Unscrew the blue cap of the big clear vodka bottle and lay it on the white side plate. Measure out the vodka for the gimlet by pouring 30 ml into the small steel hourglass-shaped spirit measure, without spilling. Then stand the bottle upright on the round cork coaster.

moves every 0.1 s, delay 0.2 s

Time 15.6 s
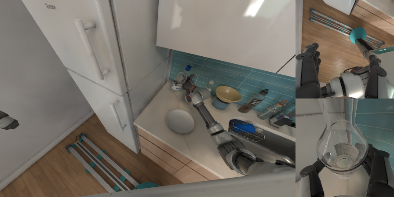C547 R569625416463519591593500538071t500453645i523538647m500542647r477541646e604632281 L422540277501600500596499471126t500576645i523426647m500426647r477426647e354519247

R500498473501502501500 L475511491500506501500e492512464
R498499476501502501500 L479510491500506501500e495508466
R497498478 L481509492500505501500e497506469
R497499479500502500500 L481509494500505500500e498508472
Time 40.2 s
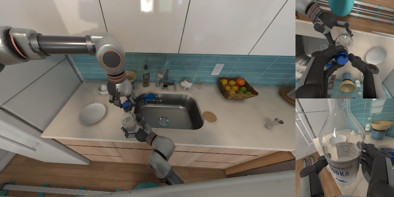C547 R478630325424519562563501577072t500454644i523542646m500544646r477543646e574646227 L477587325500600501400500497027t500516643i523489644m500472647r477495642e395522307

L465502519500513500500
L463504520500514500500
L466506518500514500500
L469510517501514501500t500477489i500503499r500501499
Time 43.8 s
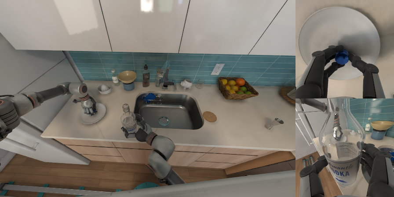C547 R478630325424519562563500577072t500454644i523542646m500544646r477543646e574646228 L397663371500600500505500600027t500517644i523489645m500472647r477495641e376572297

Lt500485494m500523493
Lt500495498i500501500m500509498
Lt500501500i500500501m500500501
Lt500501500i500499500m500499500r500499500
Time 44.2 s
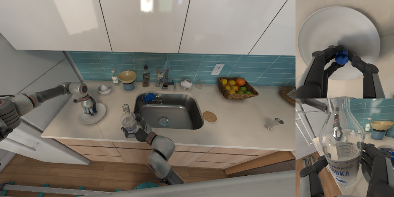C547 R478630325424519562563500577072t500454644i523542646m500544646r477543646e574646228 L397663371500600500505500600027t500517644i523488644m500471646r477495641e376572297

Lt500501500i500498500m500498500r500497500
Lt500502500i500497500m500497500r500496501
Lt500507500i500491501m500494501r500489503
Lt500516500i500481501m500488500r500478505
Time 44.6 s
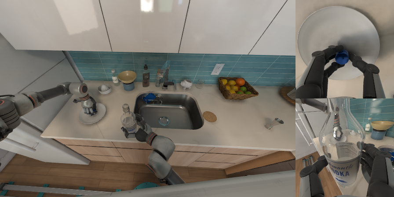C547 R478630325424519562563500577072t500454644i523542646m500544646r477543646e574646228 L397663371500600500505500600031t500519644i523488645m500469646r477494641e376572297

Lt500524500i500476501m500481500r500470505
Lt500516500i500473500m500480500r500467503
Lt500512500i500488500m500483499r500484501
Lt500503500i500496500m500488499r500495500
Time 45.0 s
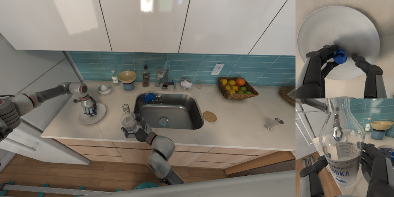C547 R478630325424519562563500577072t500454644i523542646m500544646r477543646e574646228 L397663371500600500505500600059t500535645i523468646m500458646r477470646e376572297

Lt500500501i500503500m500496499
Lt500498500i500504501m500507501r500500501
Li500504501m500511501r500500501
Lm500506501r500501501
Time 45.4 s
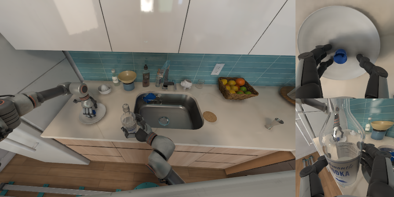C547 R478630325424519562563500577072t500454644i523542646m500544646r477543646e574646228 L397663371500600500505500600078t500540645i523460646m500444646r477461646e376572297

Li500502500m500508500r500501500
Lm500510500r500501500
Lt500489498i500506499m500506500r500506499
Lt500478496i500512499m500508500r500512499
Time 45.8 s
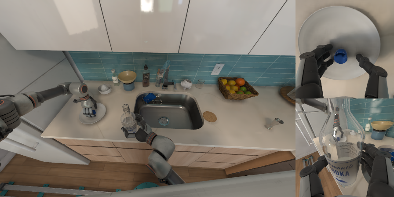C547 R478630325424519562563500577072t500454644i523542646m500544646r477543646e574646228 L397663371500600500505500600067t500539645i523461647m500453646r477462647e376572298

R501499500500501500500 L500499500t500478495i500512499m500508500r500513499
R506498502500502500500 L500489500t500493499i500502500m500503500r500502500
R512496504500504500500 L500477500t500506502m500504500
R519495505500505500500 L505473499501503501500t500520504i500489501m500496500r500488501
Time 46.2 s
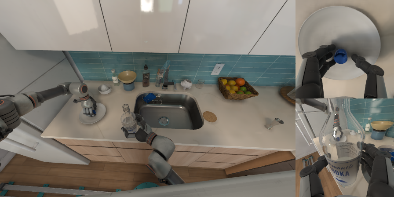C547 R479630325425519563564500577073t500454644i523542646m500544646r477543646e574645227 L397662371500600500505500600039t500521641i523472646m500464646r477473646e376571297

R523495506500506500500 L511476499501507502500t500525503i500485501m500491500r500484501e498482501
R525495507500507500500 L519482499502512504500t500525501i500481500m500485500r500481500
R525494508500508500500 L525486500503516505500t500523500i500481500m500482500r500481500
R525495508500508500500 L527489499503517506500t500520500i500481500m500481500r500481500
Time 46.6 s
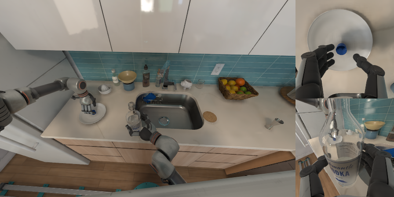C547 R488629328430520569570500571073t500454644i523542646m500544646r477543646e575645223 L400652371498600502512499599062t500539645i523460647m500459647r477460647e374564297

R524495508500508500500e500499492 L527490499503517506500t500522500i500481500m500481500r500484500
R524494508501508500500e500499493 L527491499502517506500t500518500i500484500m500484500r500482500
R525494508501507500500e497499493 L527491499502517506500t500515499i500491500m500491500
R525494508500507500500e496498493 L527492499503517506500i500493500m500493500r500492500
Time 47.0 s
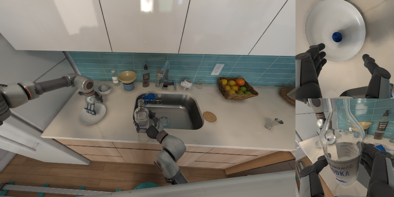C547 R499627332439520577578500562073t500454644i523542646m500544646r477543646e575644219 L412648371490599508538496592111t500564646i523436647m500435647r477437647e377560300

R525494508500508500500e496498493 L527491499503517506500
R525494508500508500500 L526491499503517505500t500502500r500499500
R524495508500508500500 L526491499504517505500
R524495508500508500500 L526491499504516505500
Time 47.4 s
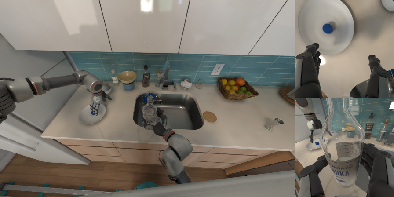C547 R510625336448519583585500553073t500454644i523542646m500544646r477543646e574643216 L423644370484597516561497579126t500575645i523426647m500426647r477426647e381556304

R525494508500508500500 L527492499504517505500
R525494508500507500500 L527491499505517504500
R524495508500507500500 L526491498505517503500
R524495508500508500500 L526491498506517502500
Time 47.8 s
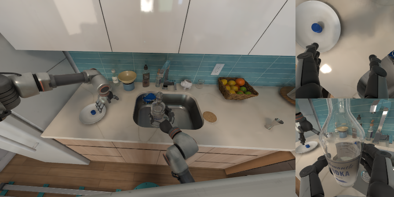C547 R520623340456519588590500544072t500454644i523542646m500544646r477543646e572643215 L434640371482595525578498563126t500576645i523426647m500426647r477426647e385553307

R524494508500508500500e495501501 L525491499506517502500
R524494508500508500500 L525491499506517502500e507490504
R525494508500508500500 L526492498507517501500
R525494508500508500500 L526492498507516501500
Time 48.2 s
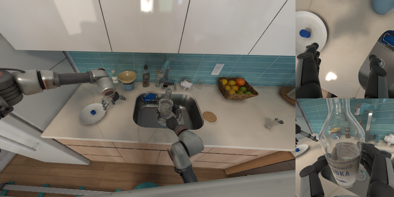C547 R532621344468519593594500533073t500454644i523542646m500544646r477543646e570643215 L447636371487591539593497537126t500576645i523426647m500426647r477426647e389549309

R524494508500507499500 L525492499506517501500
R524495508500507499500 L525491499506517501500
R525495508500508500500 L525491499507517501500
R525494508500508500500 L525491499507517501500
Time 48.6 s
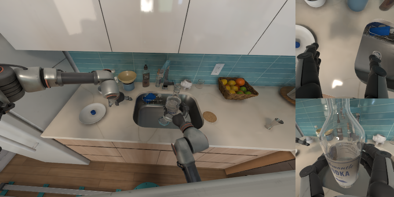C547 R544619348478520596597500522073t500454644i523542646m500544646r477543646e567644218 L458632371497586550599497511126t500576645i523426647m500426647r477426647e391547310

R524494508500508500500e496502508 L525491499506517500500
R524494508500508500500e497502509 L525492499506517499500
R524494508500508500500e495502510 L524492499507517499500
R524495508500507500500e494503511 L524491499506517498500
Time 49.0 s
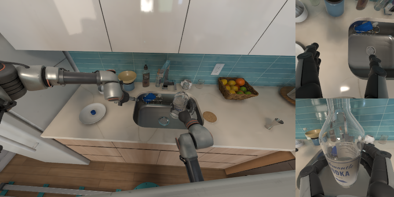C547 R554618352488520597599500512073t500454644i523542646m500544646r477543646e566644220 L468629370509582557599498488126t500576645i523426647m500426647r477426647e392546311

R524494508500507500500e495503512 L524491499506517496500
R524494508501508500500e495503513 L524492499506517496500
R524494508500508500500 L524492499505517496500
R524494508500508500500 L525491500505517496500e502497501
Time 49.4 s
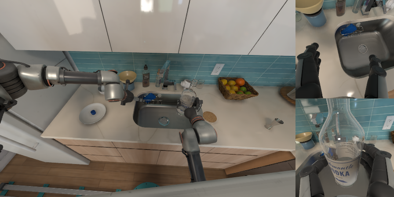C547 R566616356500520598600500500073t500454644i523542646m500544646r477543646e564646226 L481625370529575560591497460126t500576645i523426647m500426647r477426647e393545311

R524494508500508500500 L524491500506517495500e505495502
R524495508500508500500 L524492500506517495500e507495503
R524494508500507500500 L525492500505518496500
R523494508500507499500 L525492500505518496500
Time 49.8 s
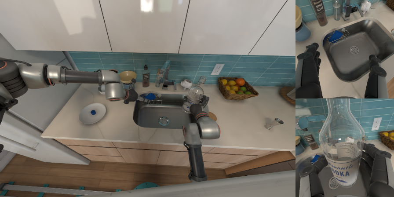C547 R577614360512520597599500488073t500454644i523542646m500544646r477543646e562646233 L493621371548567556578497437126t500576645i523426647m500426647r477426647e395543312

R522495508500507499500 L525492499505517496500e525475507
R519495506500506500500 L522492500505515496500e539460507
R514496504500504500500 L517493501505512496500e545458505
R508497501500503500500 L509495500503507498500e529475502
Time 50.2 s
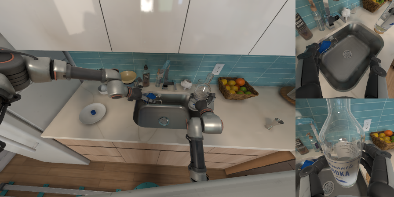C547 R588613364522520596597500478073t500454644i523542646m500544646r477543646e562647240 L505617370565560546558498419126t500576645i523426647m500426647r477426647e407532315

L503498498e510492500
Le501499500
hold
hold
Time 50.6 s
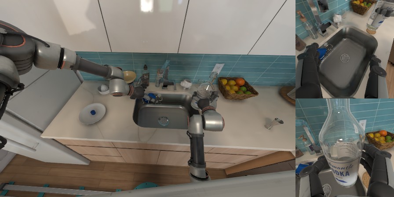C547 R590612365525520595597500474073t500454644i523542646m500544646r477543646e560647242 L508616371571557542551500414126t500576645i523426647m500426647r477426647e414525316

hold
L502499499
R500498499
hold
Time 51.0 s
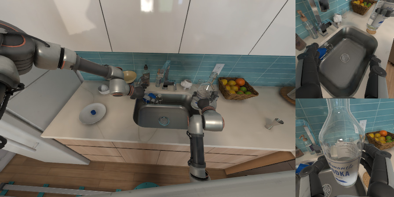C547 R591612365525520595597500474073t500454644i523542646m500544646r477543646e561647241 L508616371571557542551500414126t500576645i523426647m500426647r477426647e415525316

hold
L500500499 B500498498
B499491491
B497481482
